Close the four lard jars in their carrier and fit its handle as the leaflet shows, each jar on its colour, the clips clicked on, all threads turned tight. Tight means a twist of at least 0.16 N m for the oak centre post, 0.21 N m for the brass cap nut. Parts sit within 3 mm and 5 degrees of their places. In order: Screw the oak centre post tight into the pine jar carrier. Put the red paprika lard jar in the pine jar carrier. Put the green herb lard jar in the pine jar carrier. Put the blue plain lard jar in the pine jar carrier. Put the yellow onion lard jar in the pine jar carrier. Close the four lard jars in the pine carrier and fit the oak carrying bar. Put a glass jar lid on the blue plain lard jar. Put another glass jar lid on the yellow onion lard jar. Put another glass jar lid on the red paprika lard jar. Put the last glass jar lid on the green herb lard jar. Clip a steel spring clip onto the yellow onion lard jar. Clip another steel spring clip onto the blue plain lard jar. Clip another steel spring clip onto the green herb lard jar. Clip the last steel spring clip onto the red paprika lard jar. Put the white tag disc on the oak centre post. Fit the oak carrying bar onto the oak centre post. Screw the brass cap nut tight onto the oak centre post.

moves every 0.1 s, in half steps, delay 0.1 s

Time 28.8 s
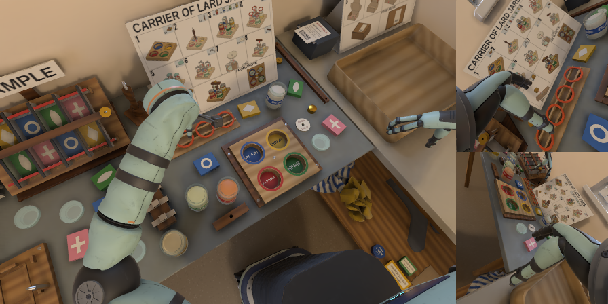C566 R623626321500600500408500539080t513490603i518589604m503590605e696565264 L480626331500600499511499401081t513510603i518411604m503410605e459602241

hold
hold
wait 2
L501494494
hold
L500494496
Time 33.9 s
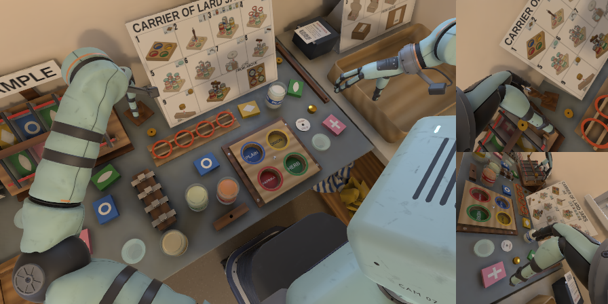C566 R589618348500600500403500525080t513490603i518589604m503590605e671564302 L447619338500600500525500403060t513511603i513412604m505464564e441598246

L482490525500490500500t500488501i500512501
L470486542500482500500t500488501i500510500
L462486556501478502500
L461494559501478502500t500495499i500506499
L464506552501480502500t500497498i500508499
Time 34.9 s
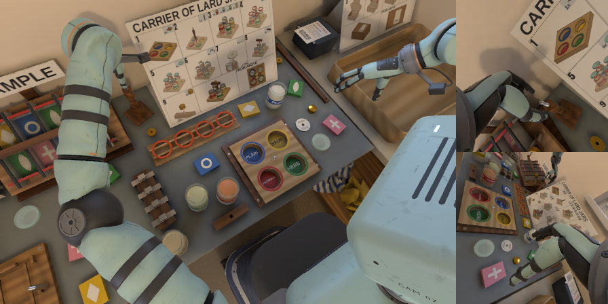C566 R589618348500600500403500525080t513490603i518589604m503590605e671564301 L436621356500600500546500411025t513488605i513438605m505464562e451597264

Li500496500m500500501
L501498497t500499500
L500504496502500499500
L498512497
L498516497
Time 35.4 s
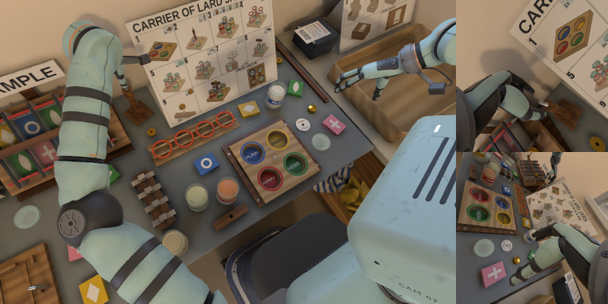C566 R590618348500600500403500525080t513490603i518589604m503590605e671564301 L436622356500600500546500411025t513487605i513435605m505463563e450597263

L499520498
L501530497
L501538497
L501534497
L501526497
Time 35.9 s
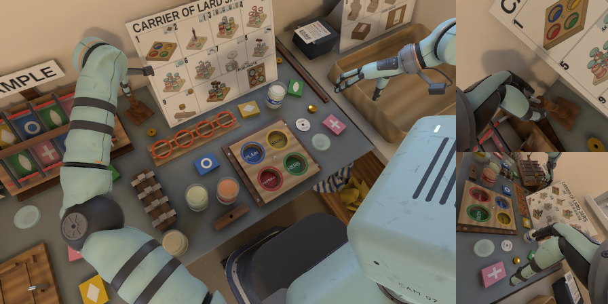C566 R590618348500600500403500525080t513490603i518589604m503590605e671564302 L435631356500600500546500411025t513487605i513435605m505463563e449602262

L500512496
L501502497
hold
hold
Lt500497500i500502500
Lt500491500i500508500
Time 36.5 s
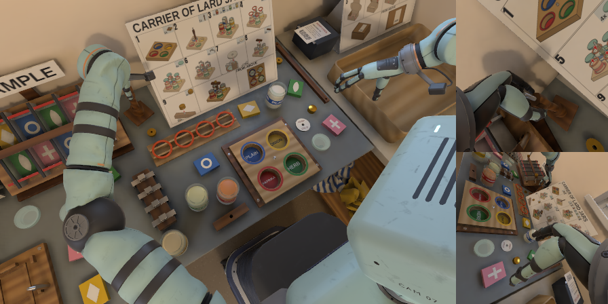C566 R590618348500600500403500525080t513490603i518589604m503590605e671564301 L435634356500600500546500411025t513487605i513435605m505463563e449604262

Lt500496500i500505500
Lt500494499i500505499m500500499
Lt500498500i500501500
Lt500496500i500503500
Lt500496500
Li500504500
Lt500495499i500504499
Lt500490497i501510497m500500498
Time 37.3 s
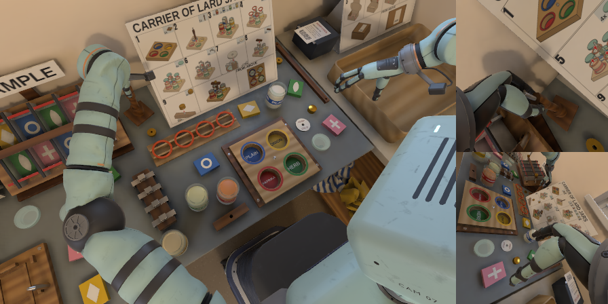C566 R590618348500600500403500525080t513490603i518589604m503590605e671564302 L435634356500600500546500411013t513478605i513442605m505464562e449604262

Lt501484495i502515495m500500497
hold
L500492496t501484495m500500497
L500476496i502515496
L501454494m500500497
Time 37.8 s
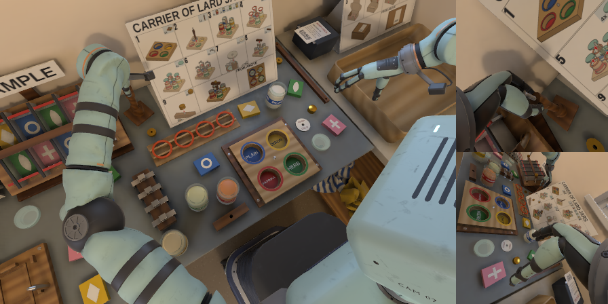C566 R589618348500600500403500525080t513490603i518589604m503590605e671564301 L435633356500600500546500411011t513477604i513443605m505463558e449604262

L505430485
L509418469
L516434438t501485496m500500498
L525458410
L527472402e462482418
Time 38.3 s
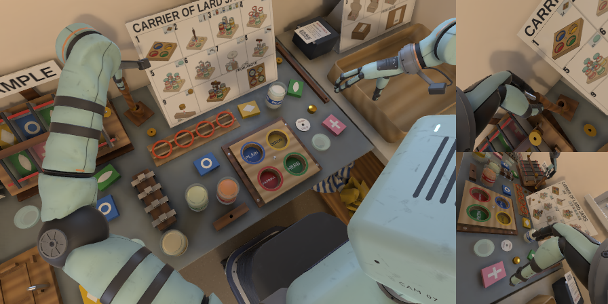C566 R590619348500600500403500525080t513490603i518589604m503590605e671564301 L438616346499600501546501411011t513477604i513443605m505463555e446597257

L525478407m500499498
L520484429
L514490454
L507494477
hold
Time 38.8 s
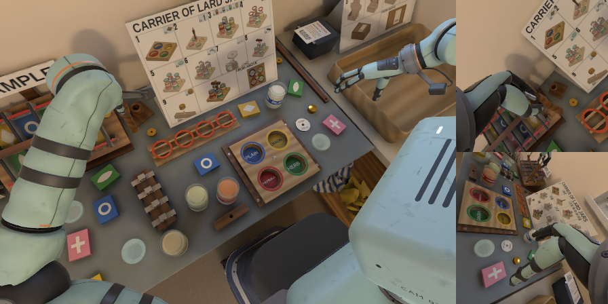C566 R589618348500600500403500525080t513490603i518589604m503590605e671564302 L443612328499600501546501411011t513477604i513443605m505462553e438592238

hold
L501496497499502498500
hold
L501496497500500500500
hold
R502488496 L502486496
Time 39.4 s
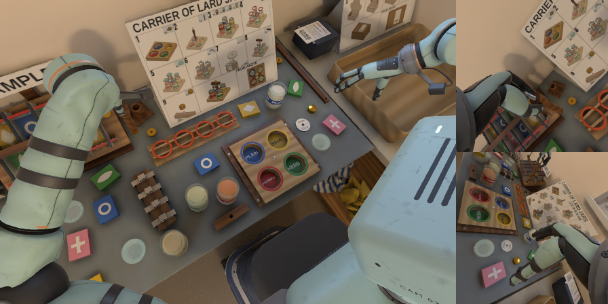C566 R589618348500600500403500525080t513490603i518589604m503590605e671564302 L443612327500600500545500411011t513477604i513443605m505462553e438592237

R502474496e507492507 L502470496e506476499
R504460495503500501500e510480513 L501458494501500502500e511460495
R505450492e511470514 L503448493e514452496
R503446493e508472516 L504444495503500501500e514452501
R502452499e506476517 L501450497e513458502
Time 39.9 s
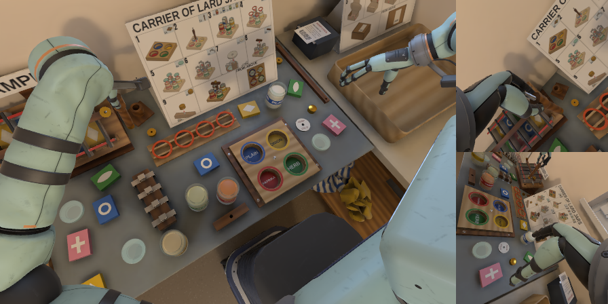C566 R590610348500600501403500525080t513490603i518589604m503590605e673560302 L444603327499600501545501411011t513477604i513443605m505462553e440584236

R500460500e506478517 L500460500e513462502
R500460500e508478516 L500462500e513460502
R501456497e507478515 L499456498e514458501
R501458497e505480516 L501458497e513460502
R501462497e505484516 L501462497e513462502
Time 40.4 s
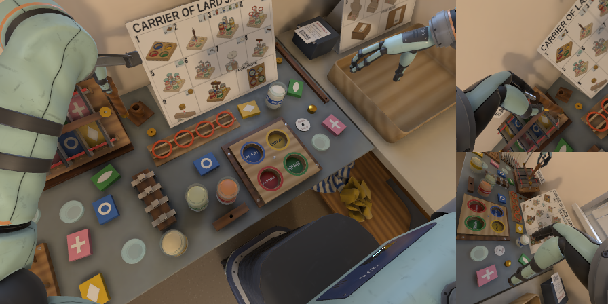C566 R590598348500600501403500525080t513490603i518589604m503590605e675552305 L444591327500600502545502411011t513477604i513443605m505462553e444571236

R501460497e505486516 L502460499e514462503
R502456499e505486516 L499458498e514460503
R502460499500500500500e502486515 L499460498500500500500e514462503
R499460498e500488516 L501460497e513462506
R500460500500500500500e500490516 L500464500e513464506
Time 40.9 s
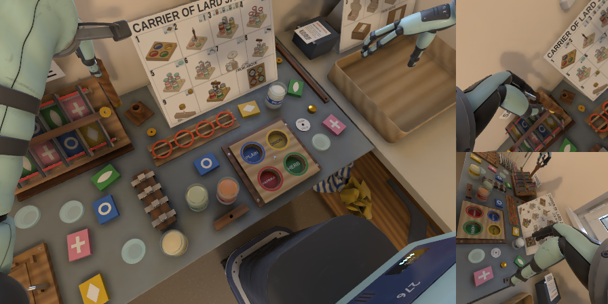C566 R590587348500600500403500525080t513490603i518589604m503590605e676546308 L444580327500600501545501411011t513477604i513443605m505462553e447560235

R500468500e499488514 L500470500500500500500e512468504
R500482500e499492510 L499482498e509478504
Re498502508 Le506494506
R501498497500500500500 L499498498500500500500
hold
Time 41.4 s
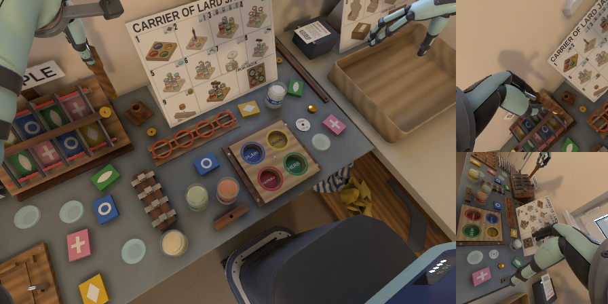C566 R590581348500600500403500525080t513490603i518589604m503590605e677543310 L444575327500600501545501411011t513477604i513443605m505462553e449553235

hold
hold
R495510491498494501500t500503501i500497501m500497500 L519502493500500500500
R485532488498486504500t500509501i500491501m500491500 L541512491
R477554486499480506500t500512501i500489501m500488500 L563524492
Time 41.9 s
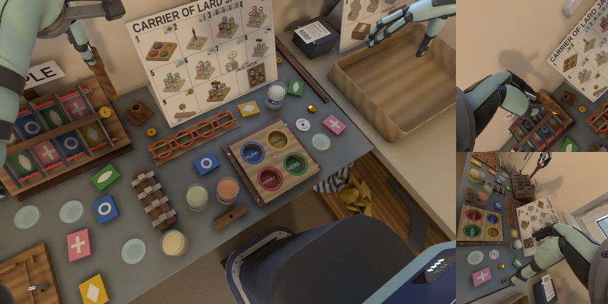C566 R589583348500600499403500523080t513490603i518589604m503589605e676544311 L445575327500600501545501411011t513477604i513443605m505462553e449553235

R472572484497474507500t500512500i500488500m500488500 L581532490
R467582480498470508500t500511500i500489500m500488500 L593536487
R464586480498468508500t500511500i500489500m500488500 L596538488499502498500
R463586478498466508500t500502500i500500499m500498500 L598538487t503485496
R463586478499466510500t500507500i500497500m500499500 L598538487
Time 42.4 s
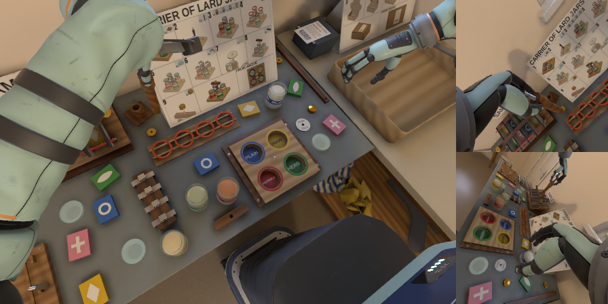C566 R580604344494600496400494498050t513508605i518570606m503570605e672561318 L467585325500600501545501411011t513477604i513443605m505462553e449556236

R464586480499468510500t500501500m500498500 L597538485
R464586480499468510500t500504500i500495500m500495500 L597538485499502498500
R463588478502468511500t500504500i500495500m500495500 L598538487
R463586478502470511500t500503500i500498500m500499500 L596538488t500485495
R467586480501472509500t500510498i500494499m500497499 L595538486
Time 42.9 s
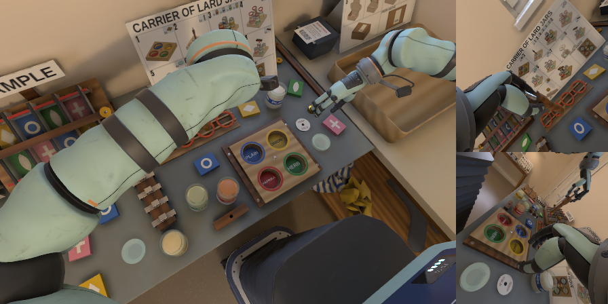C566 R570629339486599491407484466040t513513605i518565605m504566605e662586322 L494597322500600501544501410011t515477604i513443605m505462553e454559245

R473582483502476508500t500501500i500498500m500499500 L595538486500502500500
R484568489503486505500t500506499i500495499m500496499 L597538485
R493554493t500497500i500502500m500499500 L597538485
R500540496t500497500 L596538488499502498500
R501528497 L593540487e563528548
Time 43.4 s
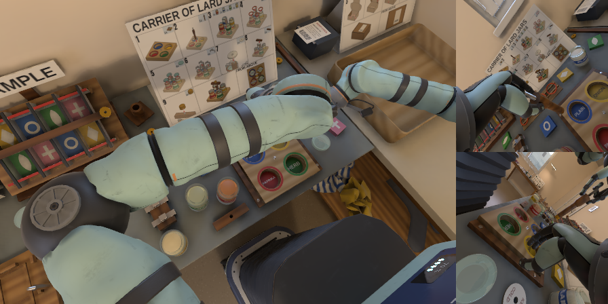C566 R563651335482598489416479450030t513519604i518561605m504563605e653602320 L521609319500600500543501410011t514477604i513443605m505462553e467562260

R501514497 L583546487
R499502498 L568550489
L540544492
L513534494
L501516497
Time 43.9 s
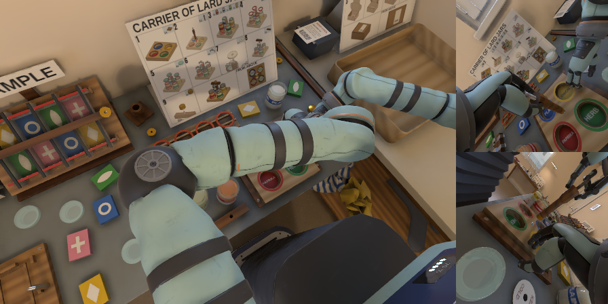C566 R564655335482598489416479450035t513515604i518563605m504563605e652604319 L542623317500600500543500410011t514477604i513443605m505462553e482570270

L500502496
hold
hold
hold
Lt500486496
L496496498
